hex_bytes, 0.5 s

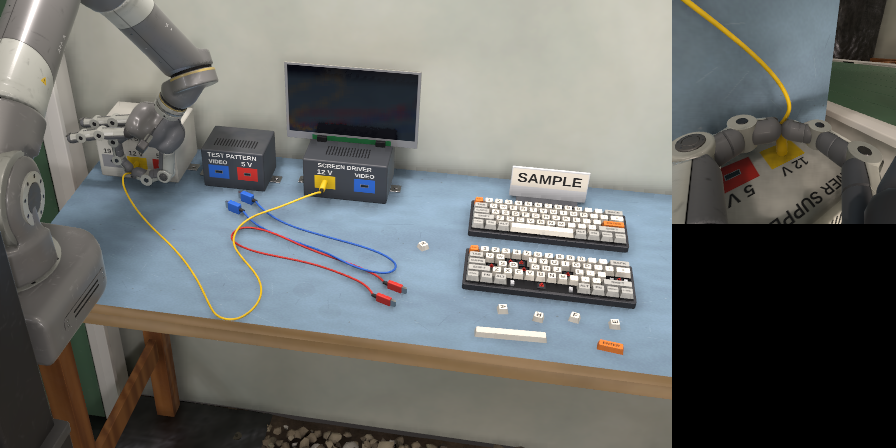R -423 961 1521, -54 84 7, -81 -54 22, 0, tips 0 -15 158, 30 126 155, 0 7 160, -30 130 151. Camera 1822, 0 58 81, 100 0 0

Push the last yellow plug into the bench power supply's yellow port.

8068017FC8008017FFADC8005D88E280080080080096C8C6800800800
